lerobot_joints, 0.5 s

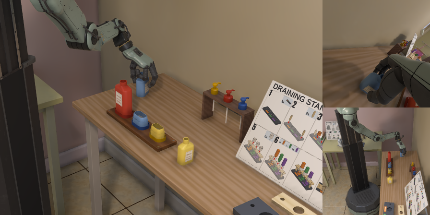R joints -101 37 44 -37 -88 102, 90 620 62, 0 0 -100, 100 3 0, 57, tips 20 18 149, 31 94 150, 8 94 150, -13 48 79. Torso joints 766. Base. Camera 962 -1043 983, -37 79 -49, 90 43 2
{"j1.pos": -100.7, "j2.pos": 37.1, "j3.pos": 44.3, "j4.pos": -36.6, "j5.pos": -88.4, "j6.pos": 102.4, "grip.pos": 49, "thumb_x.pos": 19.6, "thumb_y.pos": 18.0, "thumb_z.pos": 148.6, "index_x.pos": 31.2, "index_y.pos": 94.0, "index_z.pos": 150.4, "middle_x.pos": 7.8, "middle_y.pos": 94.1, "middle_z.pos": 149.9, "ring_x.pos": -13.4, "ring_y.pos": 48.5, "ring_z.pos": 79.4, "t1.pos": 765.8, "forward.pos": 0.0, "left.pos": 0.0, "turn_left.pos": 0.0}

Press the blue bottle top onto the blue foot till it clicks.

{"j1.pos": -100.7, "j2.pos": 37.1, "j3.pos": 44.4, "j4.pos": -36.6, "j5.pos": -88.4, "j6.pos": 102.4, "grip.pos": 35, "thumb_x.pos": 19.7, "thumb_y.pos": 25.6, "thumb_z.pos": 148.6, "index_x.pos": 30.5, "index_y.pos": 82.8, "index_z.pos": 150.4, "middle_x.pos": 7.7, "middle_y.pos": 85.0, "middle_z.pos": 149.8, "ring_x.pos": -13.4, "ring_y.pos": 48.5, "ring_z.pos": 79.5, "t1.pos": 765.9, "forward.pos": 0.0, "left.pos": 0.0, "turn_left.pos": 0.0}
